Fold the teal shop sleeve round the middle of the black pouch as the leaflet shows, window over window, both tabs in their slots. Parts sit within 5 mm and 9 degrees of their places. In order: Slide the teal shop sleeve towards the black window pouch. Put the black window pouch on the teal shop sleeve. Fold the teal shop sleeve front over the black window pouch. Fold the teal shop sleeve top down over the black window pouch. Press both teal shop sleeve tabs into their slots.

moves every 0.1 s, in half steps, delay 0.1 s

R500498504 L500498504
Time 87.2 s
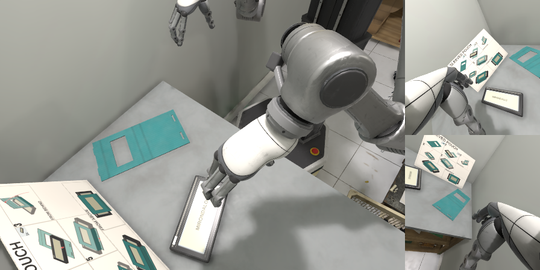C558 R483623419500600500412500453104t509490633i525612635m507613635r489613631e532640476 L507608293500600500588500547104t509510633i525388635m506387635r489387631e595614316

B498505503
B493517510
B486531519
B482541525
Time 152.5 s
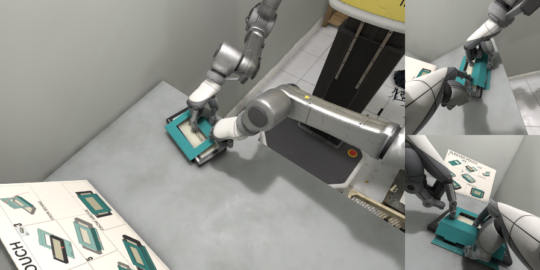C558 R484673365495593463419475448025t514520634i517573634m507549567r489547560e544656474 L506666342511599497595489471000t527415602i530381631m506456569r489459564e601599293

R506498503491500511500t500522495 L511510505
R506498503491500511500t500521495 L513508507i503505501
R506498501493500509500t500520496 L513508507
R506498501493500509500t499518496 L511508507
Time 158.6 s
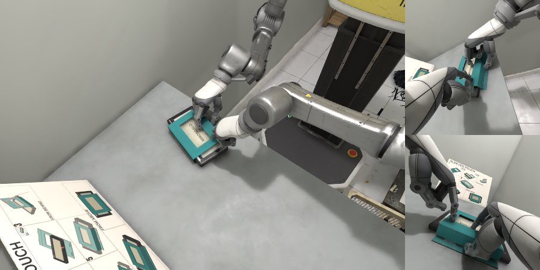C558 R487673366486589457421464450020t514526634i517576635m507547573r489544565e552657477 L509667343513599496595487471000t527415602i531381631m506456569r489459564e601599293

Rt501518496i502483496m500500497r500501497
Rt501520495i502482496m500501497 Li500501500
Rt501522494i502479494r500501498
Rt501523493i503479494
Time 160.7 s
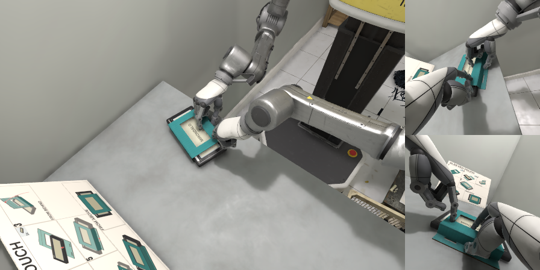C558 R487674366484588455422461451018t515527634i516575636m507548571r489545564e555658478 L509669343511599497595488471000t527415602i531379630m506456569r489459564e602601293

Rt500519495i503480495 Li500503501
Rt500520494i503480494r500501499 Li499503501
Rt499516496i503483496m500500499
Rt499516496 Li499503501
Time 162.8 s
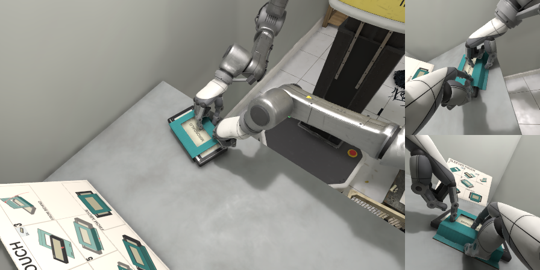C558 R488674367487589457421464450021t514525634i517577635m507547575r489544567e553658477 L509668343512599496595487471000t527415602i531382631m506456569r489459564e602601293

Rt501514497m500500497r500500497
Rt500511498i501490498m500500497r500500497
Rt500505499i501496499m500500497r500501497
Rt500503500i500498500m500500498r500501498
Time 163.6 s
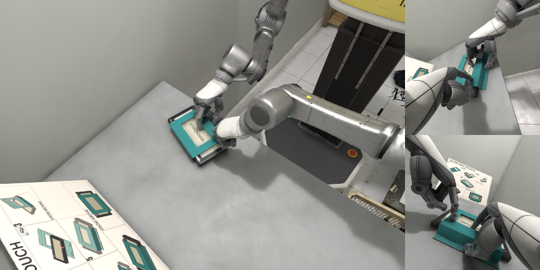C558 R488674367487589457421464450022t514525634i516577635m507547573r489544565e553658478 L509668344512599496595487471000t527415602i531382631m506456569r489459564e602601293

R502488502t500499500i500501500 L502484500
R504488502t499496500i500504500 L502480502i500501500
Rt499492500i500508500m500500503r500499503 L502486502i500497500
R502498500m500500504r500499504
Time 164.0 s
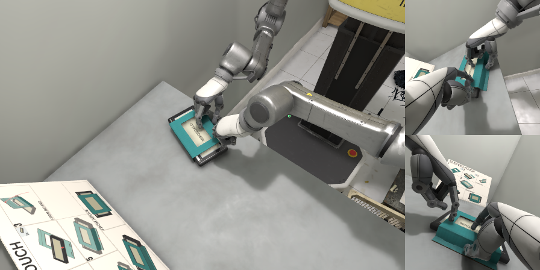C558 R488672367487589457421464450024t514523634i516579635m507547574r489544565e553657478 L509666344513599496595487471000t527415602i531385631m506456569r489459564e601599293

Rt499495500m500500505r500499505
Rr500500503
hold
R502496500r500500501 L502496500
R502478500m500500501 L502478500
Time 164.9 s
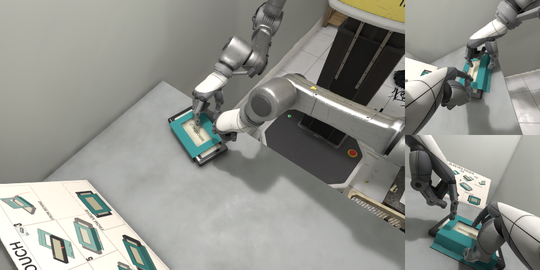C558 R488665367487590458421466450035t513515634i516586635m507547580r489543571e548657477 L509658342513599496595487471000t527415602i531382632m506456569r489459564e602594290

R490428487526504485500e404486421 L519450470
R493442491525504487500 L512472482500502500500
R495456495519502490500 L505488493
R500476498
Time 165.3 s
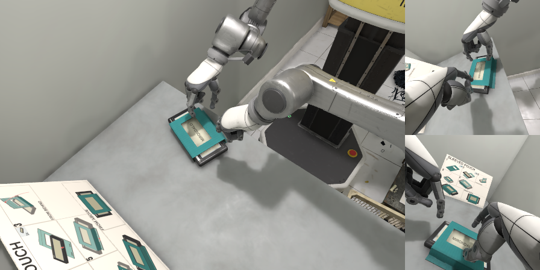C558 R486650365495596473417481448035t513515634i516586635m507547580r489543571e531654463 L513647336512599495594487469000t527415602i531382632m506456569r489459564e606586285

R500488500504500498500
hold
hold
hold
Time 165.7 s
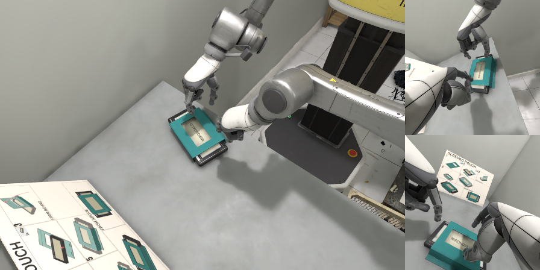C558 R485648365497597478416486448035t513515634i516586635m507547580r489543571e527653459 L513647336512599495594487469000t527415602i531382632m506456569r489459564e606586285

hold
R502500500
hold
R502500500
hold
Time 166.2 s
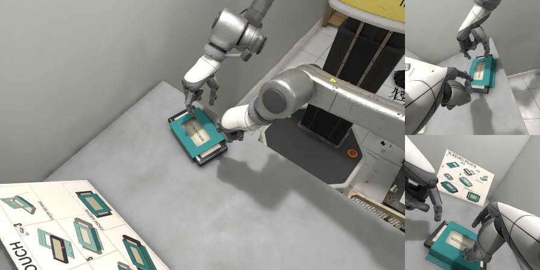C558 R485648365498597478416486448035t513515634i516586635m507547580r489543571e527653459 L513647336512599495594487469000t527415602i531382632m506456569r489459564e606586285

hold
hold
hold
hold
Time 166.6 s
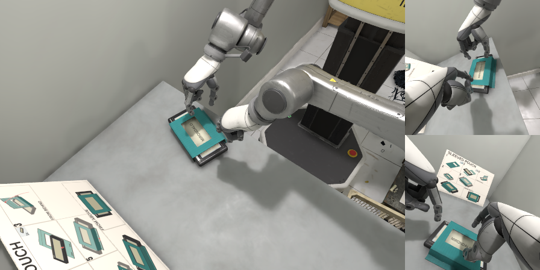C558 R485648365498597478416486448035t513515634i516586635m507547580r489543571e527653459 L513647336512599495594487469000t527415602i531382632m506456569r489459564e606586285

hold
hold
hold
hold
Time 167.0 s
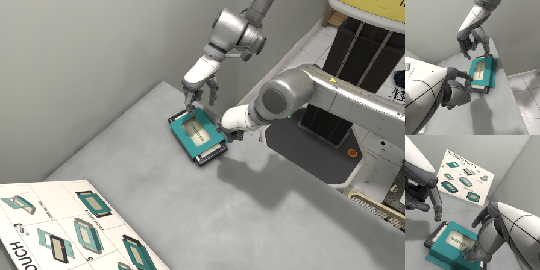C558 R485648365498597478416486448035t513515634i516586635m507547580r489543571e527653459 L513647336512599495594487469000t527415602i531382632m506456569r489459564e606586285

done
